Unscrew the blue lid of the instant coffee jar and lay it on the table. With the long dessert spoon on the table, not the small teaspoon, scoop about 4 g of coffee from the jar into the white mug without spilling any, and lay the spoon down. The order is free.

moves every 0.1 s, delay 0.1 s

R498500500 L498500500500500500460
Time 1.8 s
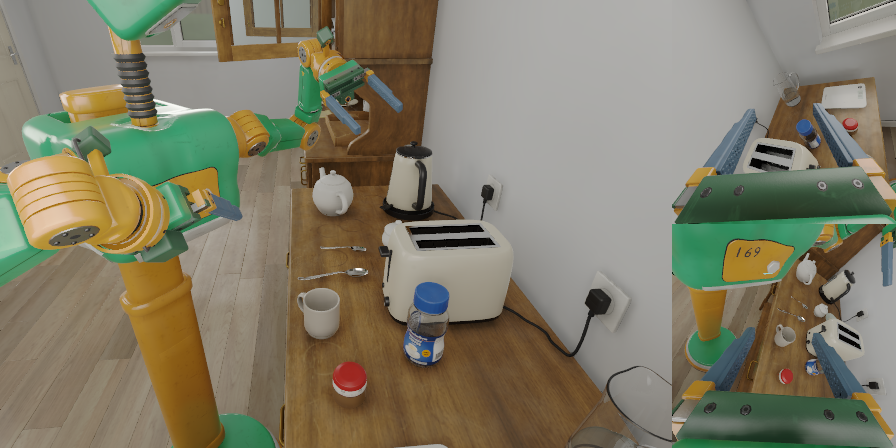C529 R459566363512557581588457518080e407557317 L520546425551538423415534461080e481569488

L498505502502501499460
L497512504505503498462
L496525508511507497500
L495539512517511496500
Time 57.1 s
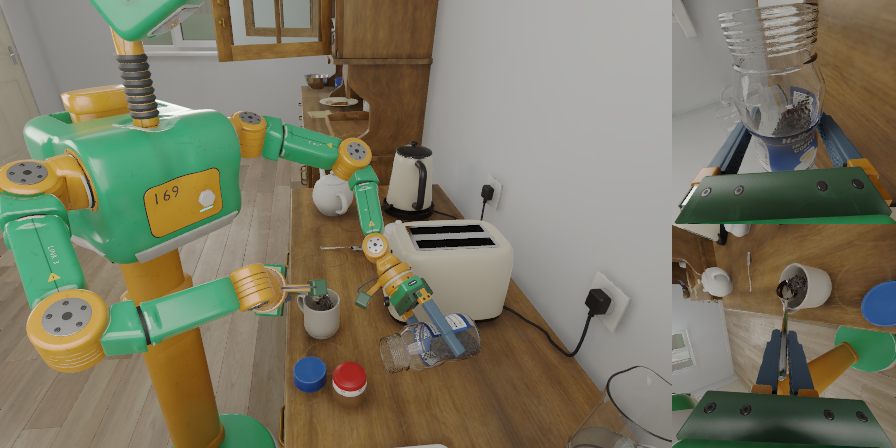C529 R478623401509564577490577437009e427579331 L550632365547547425484588546073e509573448

R499498501513514515500
R499499500509510510500
R498499500
R498498500499499498500
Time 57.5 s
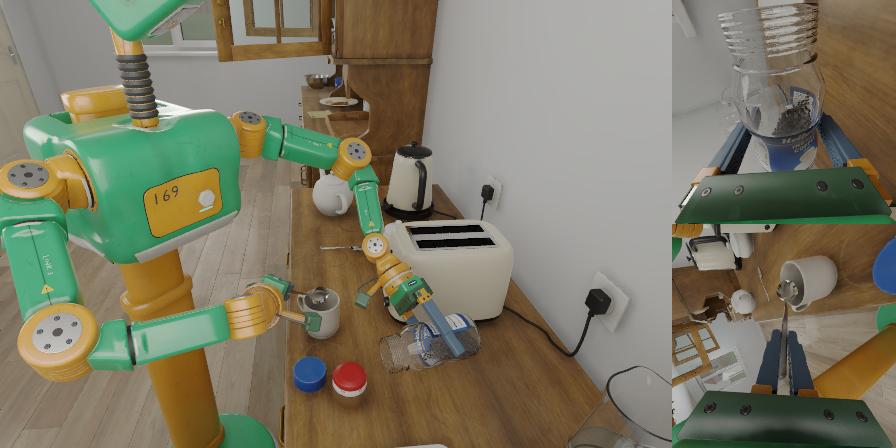C529 R478623401513551585463582456009e423584331 L550632365547547425484588546073e509573448

R497497499495495491500
R496496498492492485500
R496496497491490481500
R495497496490488477500
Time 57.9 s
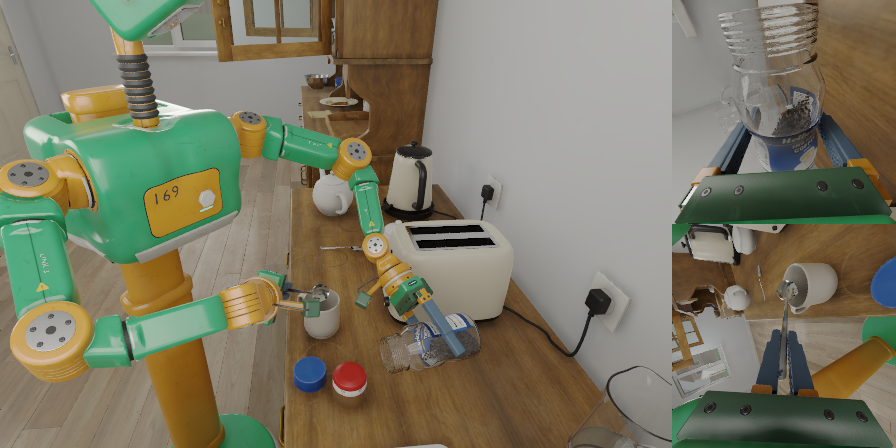C529 R478621400514557581481582446009e423582329 L550632365547547425484588546073e509573448

R495497495491488474500
R495498494492489474500
R494500492492490475500
R492502489492492476500
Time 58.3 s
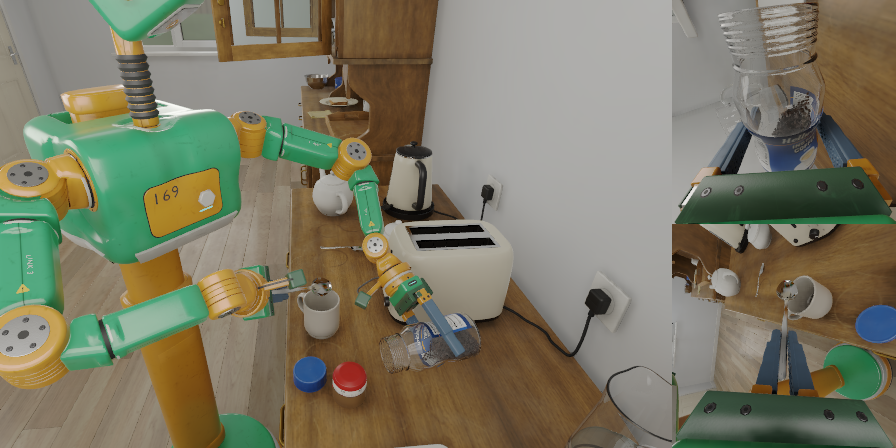C529 R477620398524560576522573435009e418581326 L550632365547547425484588546073e509573448

R491505483491496477500
R490507478491500479500
R490510471491505482500
R493511466490508483500
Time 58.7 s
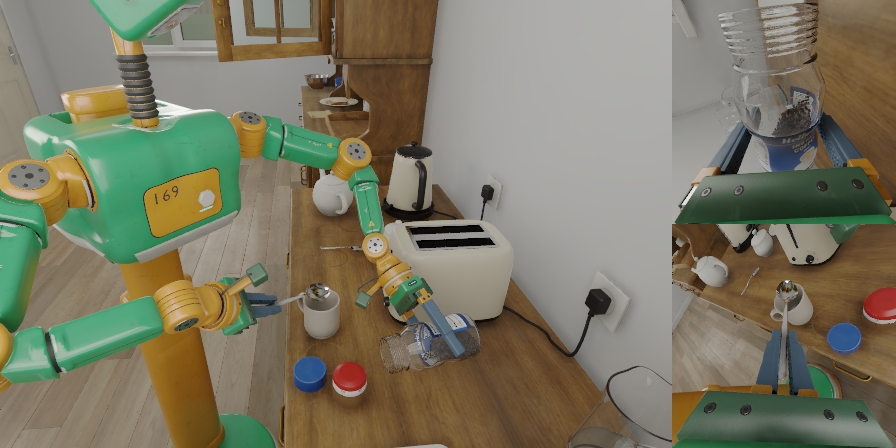C529 R473623389542559569546551428009e405581323 L550632365547547425484588546073e509573448

R499510463488510483500
R506508461487511484500
R514506460487512485500
R519505461486512486500
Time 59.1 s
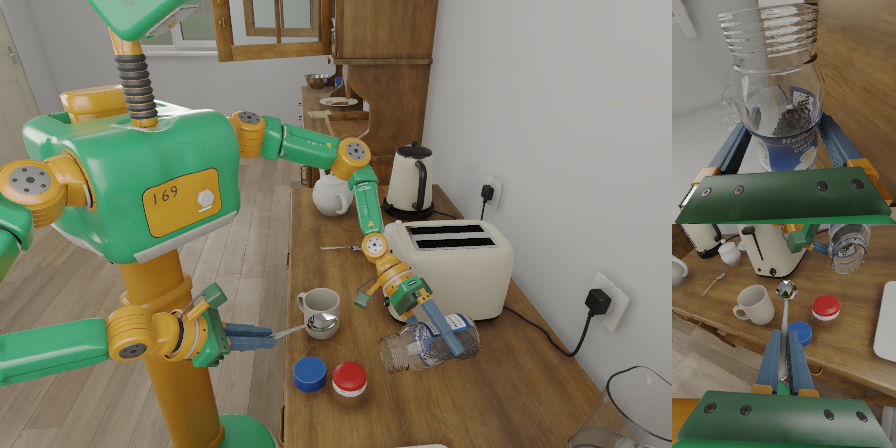C529 R475627372566556550543526414009e390580322 L550632365547547425484588546073e509573448

R520503466487511487500
R519502471490509490500
R514501479493507493500
R509500487496505496500
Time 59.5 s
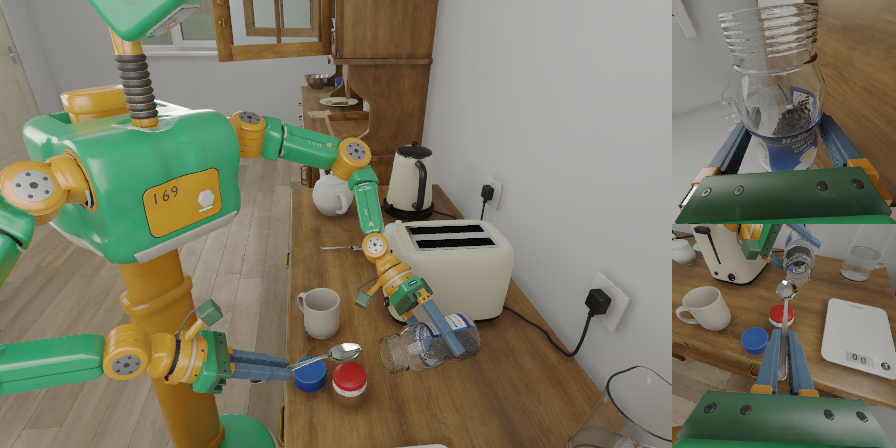C529 R483628359581550531533504406009e387584325 L550632364547547426484588546073e509573448

R504499494498503498500
hold
hold
hold
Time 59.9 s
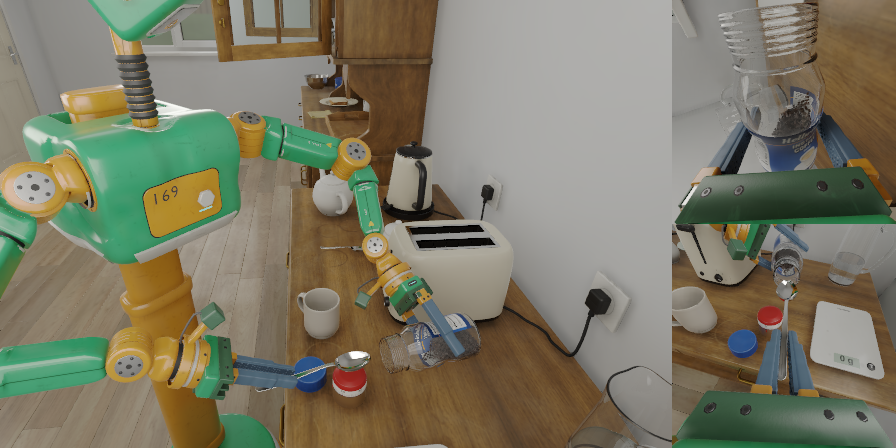C529 R485628356584548526530500405009e387587327 L550632365547547426484588546073e509573448

R504500503500500501500
R510499505500500502500
R519498508499500505500
R527497511498500507500e538505502
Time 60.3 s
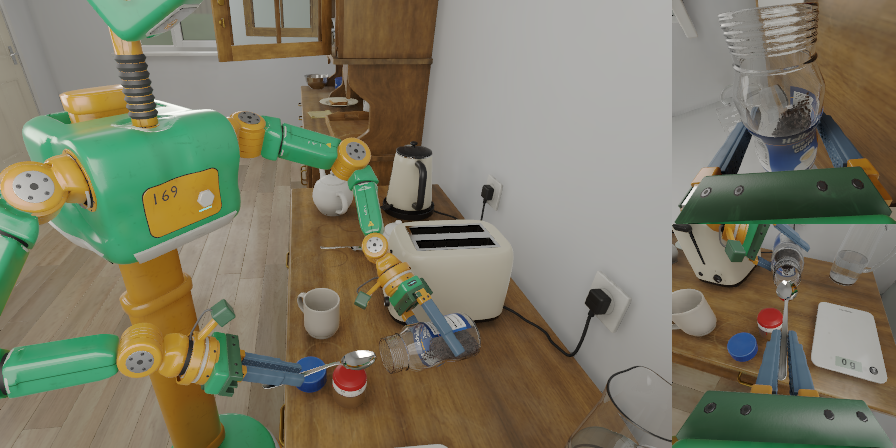C529 R489628358582551526530500405009e390588327 L550632364547547426484588546073e509573448

R531496512497501509500e546501503
R532495512497501510500
R530495512497500510500
R528496511497500510500
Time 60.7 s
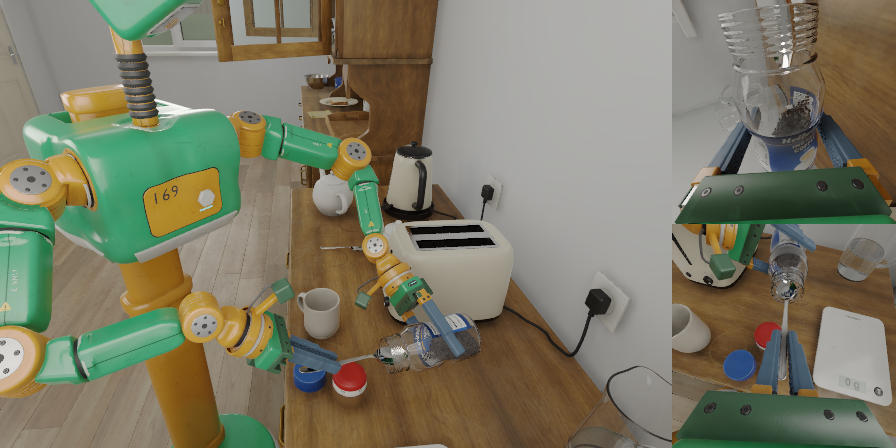C529 R504627363573564523530500405009e409589328 L550633365547547426484587546073e509573448

R526498510498500508500
R523499509498500506500
R519498508499500504500
R516498507499500502500
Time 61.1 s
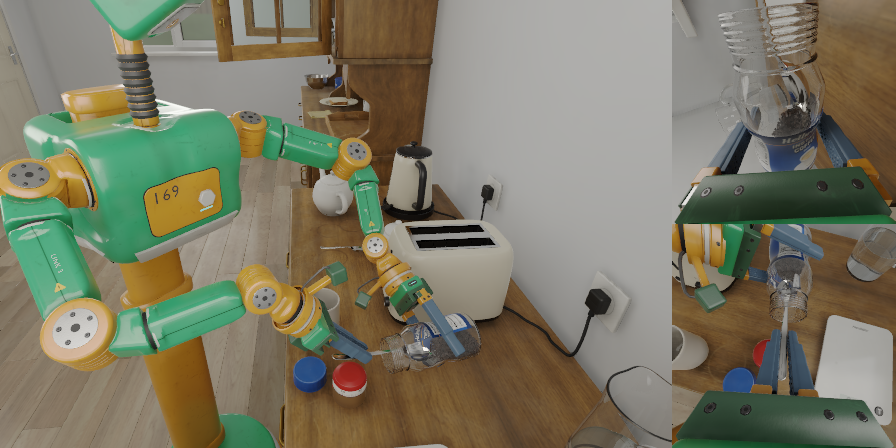C529 R516627367564574521531500405009e427585334 L550633365547547426484588546073e509572448

R515500506500500499500
R514503504501501495500
R511506503503501492500
R508508503504500489500
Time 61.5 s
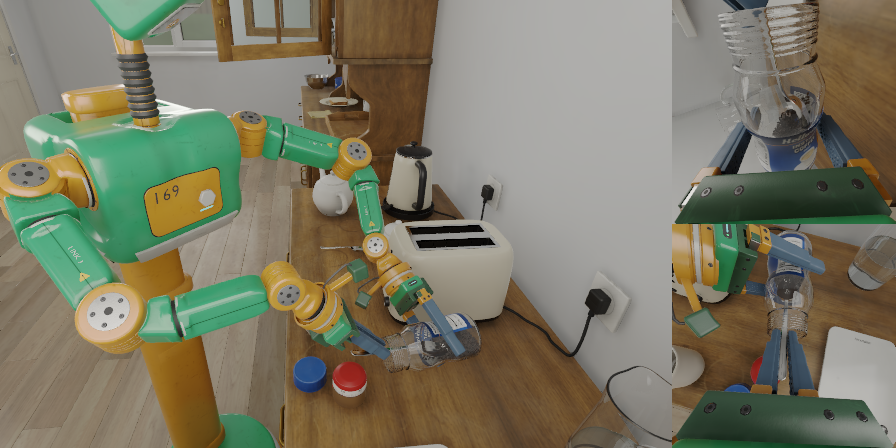C529 R523628369566572521530500405009e434583339 L550632365547547425484588546073e509572448

R503507501504500488500
R498505499503500487500
R494503499503500487500
R491501498503501488500
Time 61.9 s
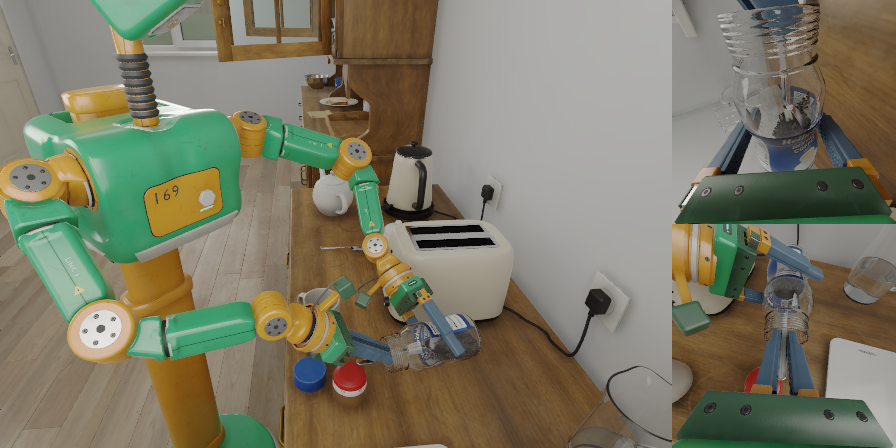C529 R525630369579557525531500405009e429590340 L550632364547547425484588546073e509572448

R486501496503501489500
R481501495503500490500
R479502494503499491500
R479504495502500493500
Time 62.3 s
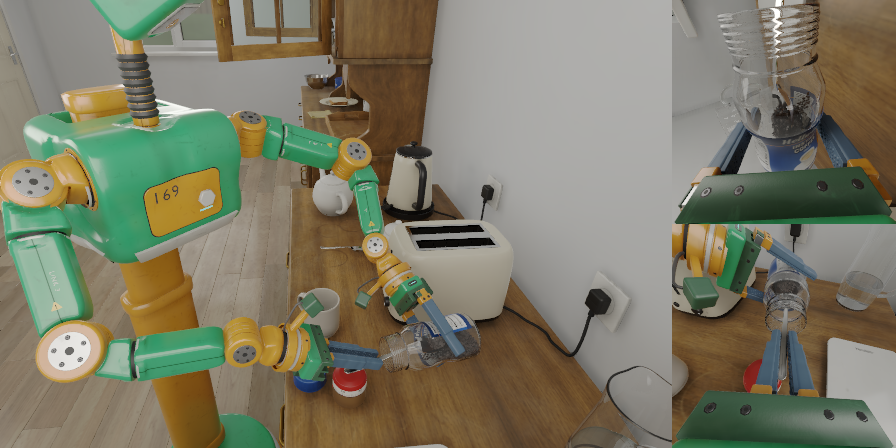C529 R519631367587541527530500405009e418596339 L550632365547547425484588546073e509572448

R483504496501500495500
R490502498501500497500
R496500497
R500499497500500499500
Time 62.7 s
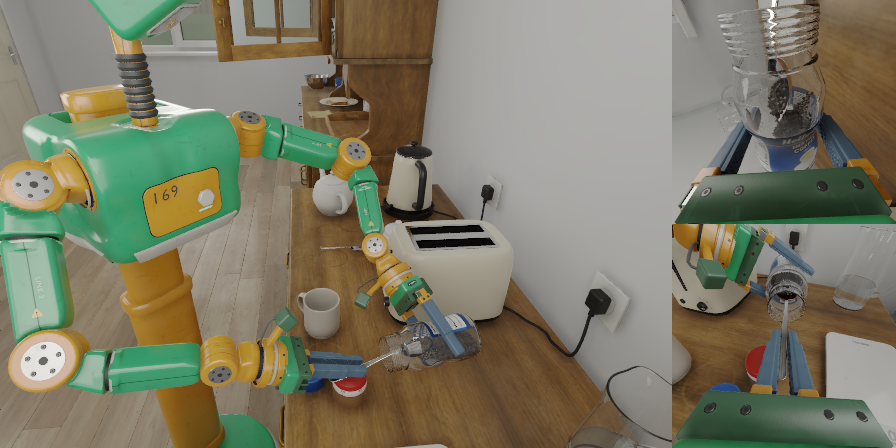C529 R513633366589535528530500405009e411598338 L550632365547547425484588546073e509573448

R497499502
R493499506
R497499502
R502499496
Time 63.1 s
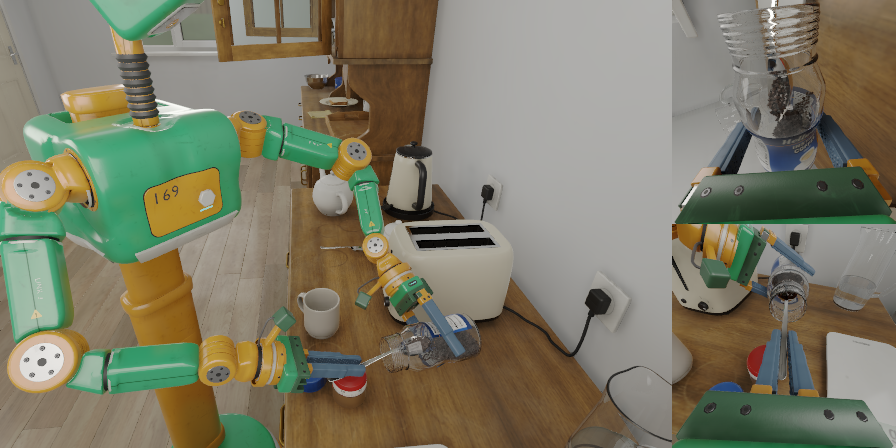C529 R513633366590535528530500405009e410599338 L550632365547547425484588546073e509573448

R501499497
R497499501
R496499503
hold
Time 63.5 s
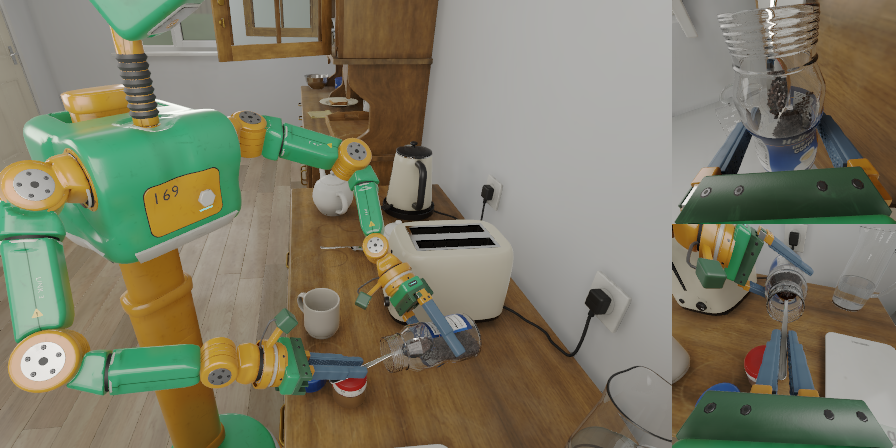C529 R513633365589535528530500405009e411598337 L550633364547547425484588546073e509573448

hold
hold
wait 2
R498499500
hold
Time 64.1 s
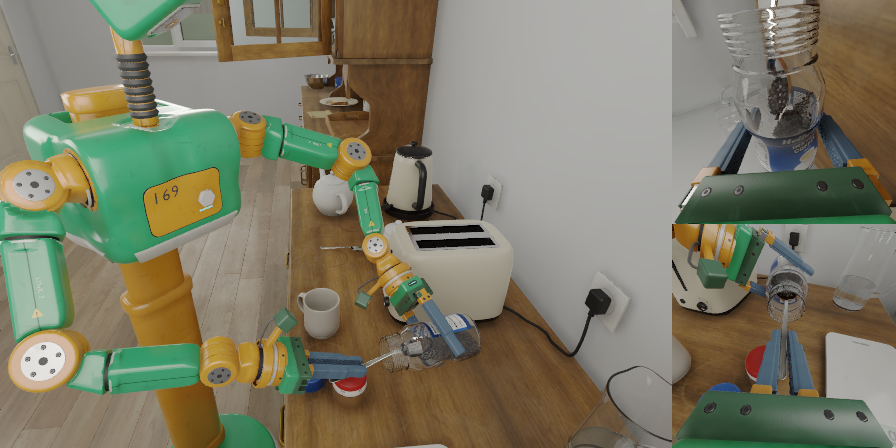C529 R513633366590535528530500405009e410598338 L550632365547547425484588546073e509573448

hold
R495499499
R493499499
R490499498
R486499497501500499500
